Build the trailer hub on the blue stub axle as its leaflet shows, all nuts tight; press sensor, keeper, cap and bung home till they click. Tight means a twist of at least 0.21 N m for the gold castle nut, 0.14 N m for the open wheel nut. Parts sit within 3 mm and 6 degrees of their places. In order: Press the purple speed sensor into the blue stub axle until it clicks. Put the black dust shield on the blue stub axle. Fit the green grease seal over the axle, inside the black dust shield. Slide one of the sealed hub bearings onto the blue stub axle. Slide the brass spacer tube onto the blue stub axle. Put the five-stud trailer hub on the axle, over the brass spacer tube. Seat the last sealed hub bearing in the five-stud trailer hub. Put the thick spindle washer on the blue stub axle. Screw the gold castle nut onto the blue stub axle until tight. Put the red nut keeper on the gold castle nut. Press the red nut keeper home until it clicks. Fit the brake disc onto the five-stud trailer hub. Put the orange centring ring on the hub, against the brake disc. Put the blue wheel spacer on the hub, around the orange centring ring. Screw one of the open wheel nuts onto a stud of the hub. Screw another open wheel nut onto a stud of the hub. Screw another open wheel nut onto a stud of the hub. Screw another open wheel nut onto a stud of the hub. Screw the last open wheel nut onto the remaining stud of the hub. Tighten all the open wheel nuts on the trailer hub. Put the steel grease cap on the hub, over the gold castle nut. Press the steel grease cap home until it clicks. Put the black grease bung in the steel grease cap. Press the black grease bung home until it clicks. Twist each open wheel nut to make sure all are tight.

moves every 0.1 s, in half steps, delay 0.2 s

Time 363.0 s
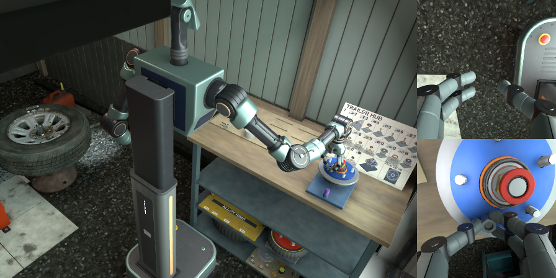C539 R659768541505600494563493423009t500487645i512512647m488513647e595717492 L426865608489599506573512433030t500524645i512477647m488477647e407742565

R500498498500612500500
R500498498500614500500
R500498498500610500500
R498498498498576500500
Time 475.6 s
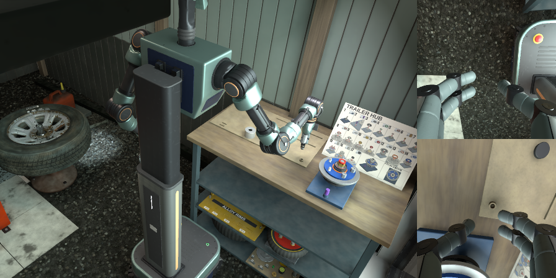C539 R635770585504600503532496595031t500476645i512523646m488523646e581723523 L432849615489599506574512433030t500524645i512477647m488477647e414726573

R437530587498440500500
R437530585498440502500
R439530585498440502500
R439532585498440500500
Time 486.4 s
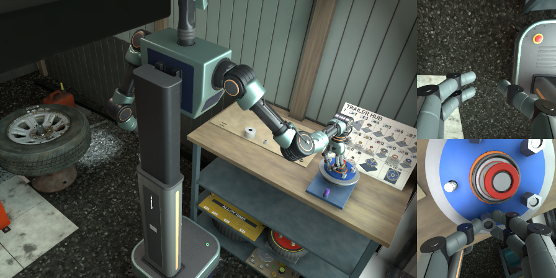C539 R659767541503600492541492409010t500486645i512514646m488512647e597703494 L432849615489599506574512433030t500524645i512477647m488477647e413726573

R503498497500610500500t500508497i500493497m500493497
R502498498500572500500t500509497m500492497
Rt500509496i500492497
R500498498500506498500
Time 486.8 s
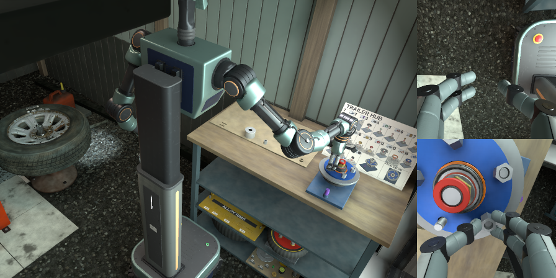C539 R659767541496600493460492409010t500486645i512514646m488512646e598704498 L432849615489599506574512433030t500524645i512477647m488477647e413726573

hold
hold
R498498500t500507498i500494498m500494498
R496496501500496500500t500502499i500498499m500498499
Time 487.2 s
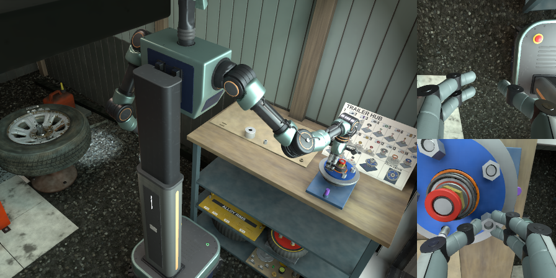C539 R660767541496600493448492415009t500487644i512514646m488512646e598704498 L432849615489599506574512433030t500524645i512477647m488477647e413726573

R496490501500476500500t500499500i500501500m500501500
R494484501500452500500t500498500i500502500m500502500
R496484501500426500500t500497500i500503500m500503500
R496488501500404500500t500497500i500503500m500504500
R496496499500390500500i500502500
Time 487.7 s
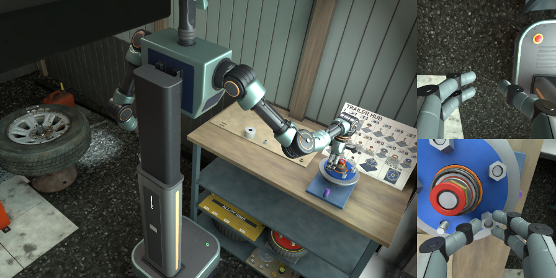C539 R659766541497600492463492407013t500485645i512516647m488514647e598703497 L432849615489599506574512433030t500524645i512477647m488477647e414726573

R494498499500390500500t500498500m500504500
R495498497500390500500t500498500
R495498497500390500500
R495498497500390500500i500501500
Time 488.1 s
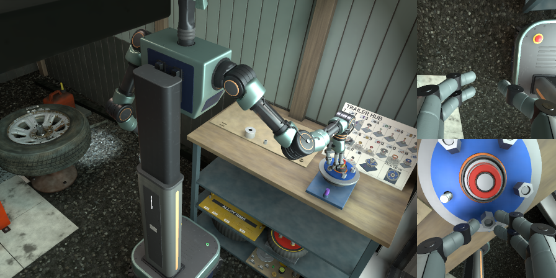C539 R659765541503600492535491407019t500482645i512519647m488518647e597702494 L432849615489599506574512433030t500524645i512477647m488477647e414726573

R493498497500388500500
R495496497500390500500t500499501
R497498497500388500500
R499498496502392500500t500499500
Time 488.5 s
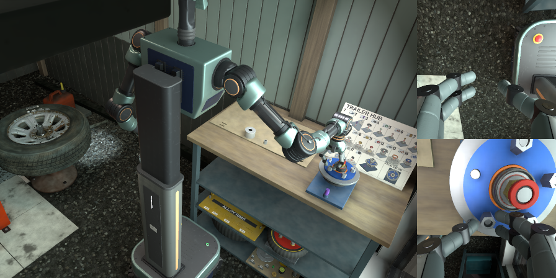C539 R659765541508600496591491460022t500480645i512519647m488519647e597699488 L432849615489599506574512433030t500524645i512477647m488477647e414726573

R499498496500392502500
R501498496500390500500
R502498498500390500500
R502496500500392500500
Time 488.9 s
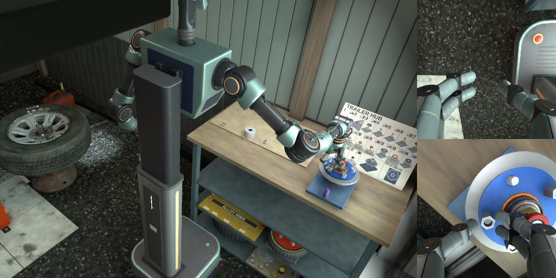C539 R658765540508600503592492538023t500479645i512519647m488520647e597695484 L432849615489599506574512433030t500524645i512477647m488477647e414726573

R500498500500392500500
R502498500500396500500
R502498500500396500500
R500498500500392500500
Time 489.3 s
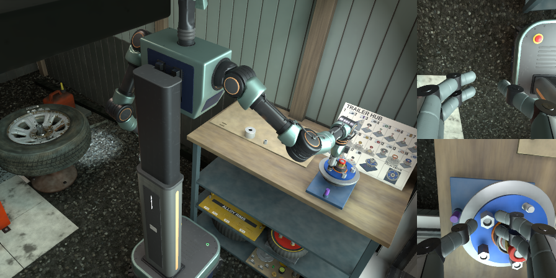C539 R659765540504600508539491592023t500479645i512519647m488519647e598693484 L432849615489599506574512433030t500524645i512477647m488477647e413726573

R500498500500394500500
R500496500500424500500
R498498500500466500500
hold
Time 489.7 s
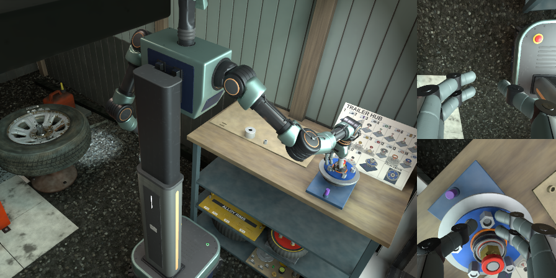C539 R660765540497600508465491593023t500479645i512519647m488519647e599696487 L432849615489599506574512433030t500524645i512477647m488477647e413726573

hold
R498496500
hold
hold
R500496500
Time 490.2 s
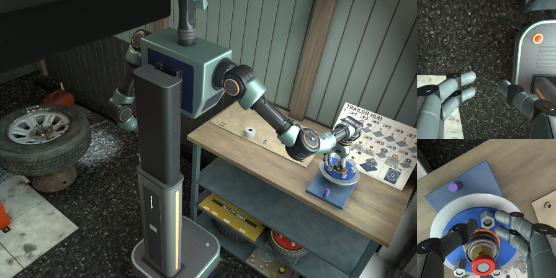C539 R660765540495600508452491587023t500479645i512519647m488519647e599696489 L432849615489599506574512433030t500524645i512477647m488477647e413726573

hold
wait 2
R498506498500498498500t500504500i500495500m500495500
R498512498500496498500
R496510499t500504500i500495500m500495500
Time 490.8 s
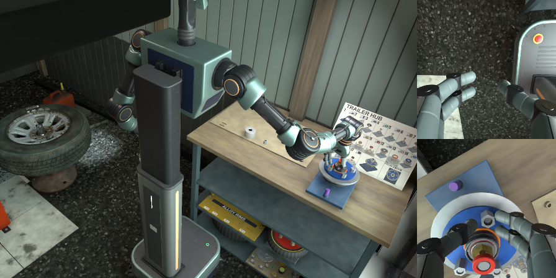C539 R660765540495600507452491587023t500479645i512519647m488519647e599696489 L432849615489599506574512433030t500524645i512477647m488477647e413726573

R498504498500500500500t500504500i500501500m500494500
R498500498500506500500t500504500i500501500m500494500
R498498498500520500500t500504501m500494500
R498498498500554500500t500501500i500497500m500497499
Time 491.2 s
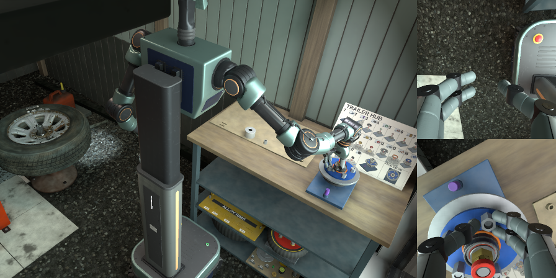C539 R660767539496600507450492586014t500484645i512516647m488515647e598698489 L432849615489599506574512433030t500524645i512477647m488477647e413726573

R495498497500588500500t500504498i500494498m500495497
R493498497500604500500t500508496i500490497m500492496
R494498499500610500500i500492497m500494497
R494496499500608500500t500508496i500491497m500493497
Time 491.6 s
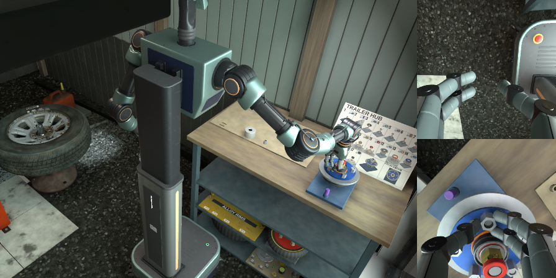C539 R660767539499600508484492598012t500486646i512517647m488512647e598696487 L432849615489599506574512433030t500524645i512477647m488477647e414726573

R492496502500610500500t500507497i500492497m500494498
R494496501500608500500i500493497m500495498
R495496503500612500500t500506498i500494498
R495496503500610500500t500507497
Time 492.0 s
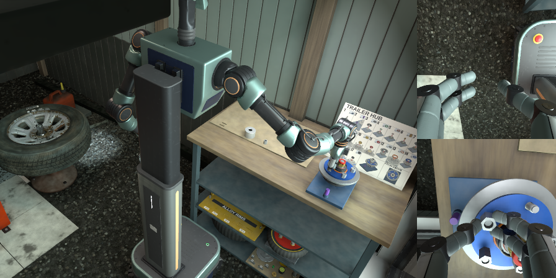C539 R659767539505600507558492581010t500486645i512516647m488511646e597695484 L432849615489599506574512433030t500524645i512477647m488477647e414726573

R495496505500612500500t500506498m500496499
R497496505500614500500t500506497
R499496506500616500500
R501498504500616500500
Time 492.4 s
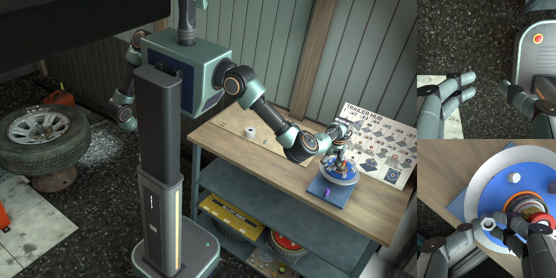C539 R659767540508600501599492515010t500486645i512516647m488511646e596697486 L432849615489599506574512433030t500524645i512477647m488477647e413726573

R501498504500616500500
R503496503500614498500t500509497i500494498
R503496503500616498500t500510496m500496498
R505498503500614500500t500511496i500493498m500495498
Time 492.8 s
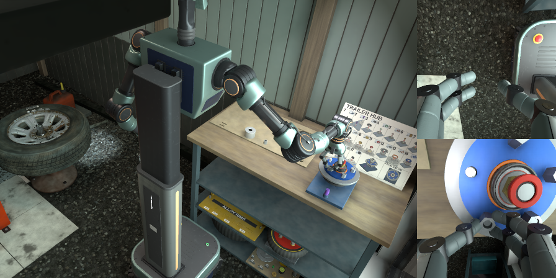C539 R659767540506600495577492437011t500485645i512515646m488511647e596702491 L432849615489599506574512433030t500524645i512477647m488477647e413726573

R506498501500616500500i500492497
R506496501500614500500
R508496498498616498500
R505496497498584498500
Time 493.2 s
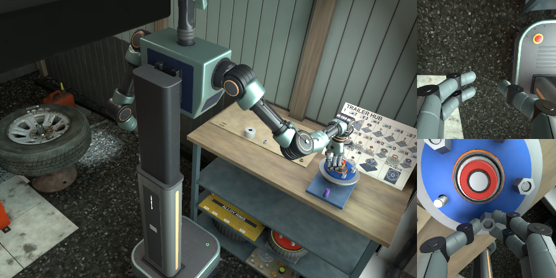C539 R659767541500600492506492401010t500486645i512515647m488511646e597704496 L431849615490599506574512433030t500524645i512477647m488477647e413726573

R503496497500542498500
hold
hold
Rt500509496
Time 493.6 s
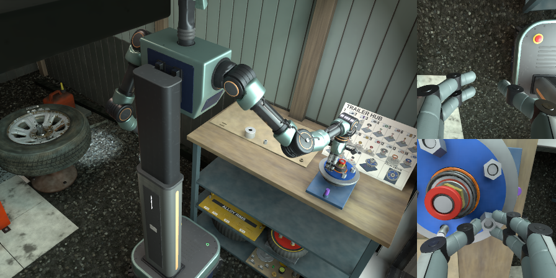C539 R659767541495600492449491414010t500486645i512516647m488511647e598704499 L432849615489599506574512433030t500524645i512477647m488477647e413726573

Rt500504498i500496499m500497499
R499494496500496500500t500499500i500501500m500501500
R499488496500478500500t500498500i500502500m500502500
R500484498500452500500t500498500i500503500m500503500
R498486498500424500500t500497500i500504500m500504500
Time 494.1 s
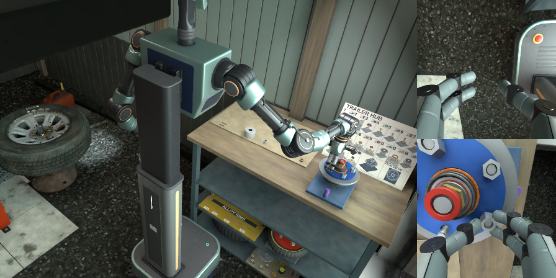C539 R659767541496600493449491414012t500485645i512516647m488512647e598704499 L432849615490599506574512433030t500524645i512477647m488477647e413726573

R496492499500404500500t500497500i500502500
R494496501500394500500m500503500
R494498499500390500500t500498500m500504500
R496496499502390500500
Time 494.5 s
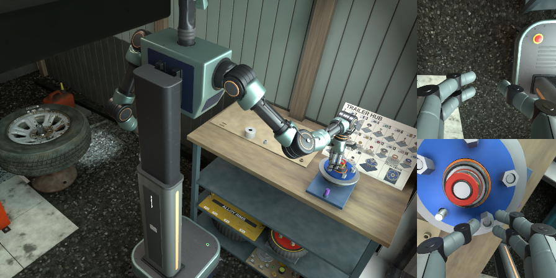C539 R660765541500600491496491400019t500482645i512520647m488516647e598703496 L432849615489599506574512433030t500524645i512477647m488477647e414726573

R495498497502390500500
R495498495500390500500
R495498495500390500500
R495496497500390500500
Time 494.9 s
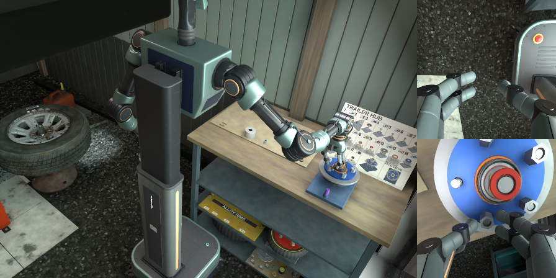C539 R659765541506600494568491428022t500480645i512520647m488519647e597701491 L432849615489599506574512433030t500524645i512477647m488477647e414726573

R497498497500390500500
R497498497500390500500
R500498498500388500500
R502498498500390500500
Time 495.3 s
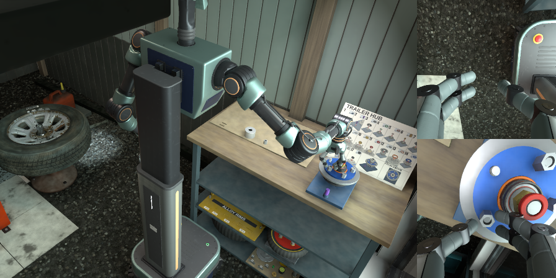C539 R658765540509600500600491498022t500480645i512518647m488520647e597696485 L432849615489599506574512433030t500524645i512477647m488477647e414726573

R502498498500392500500
R502496500500392500500
R502498500500392500500m500502500
R502498500500394500500
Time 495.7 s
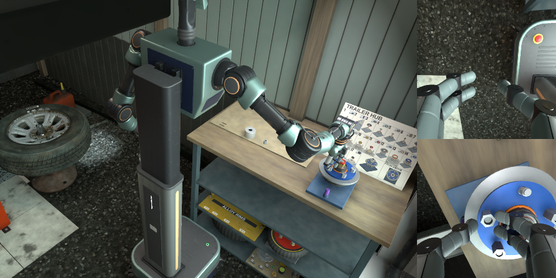C539 R659765539506600506571491570022t500480645i512519647m488518647e598693483 L432849615489599506574512433030t500524645i512477647m488477647e414726573

R500498500500394500500
R500498500500394500500
R500498500500394500500
R500496500500424500500
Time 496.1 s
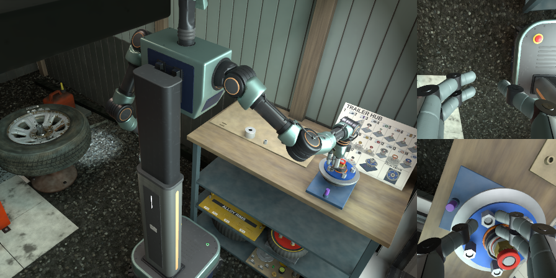C539 R660765539500600509503491600022t500480645i512519647m488520647e598694485 L432849615489599506574512433030t500524645i512477647m488477647e413726573

hold
R498498500500494498500
R498498500
hold
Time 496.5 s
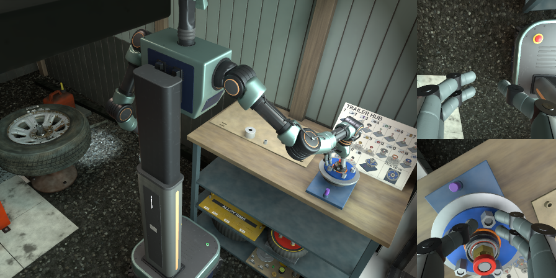C539 R660765539495600508452491587022t500480645i512519647m488520647e599696488 L432849615489599506574512433030t500524645i512477647m488477647e413726573

R498496498500500500500
hold
R498500500500488500500t500504500i500495500m500495500
R498510500500460500500
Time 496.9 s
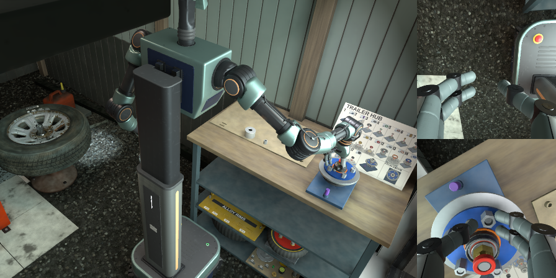C539 R660765539496600508452491587022t500480645i512519647m488520647e599696488 L432849615489599506574512433030t500524645i512477647m488477647e414726573

R498512502500446500500t500504500i500495500m500495500
R498508502500464500500t500504500i500499500m500495500
R500502500500490498500t500504500m500501500
R498500498500508498500t500504500m500501500
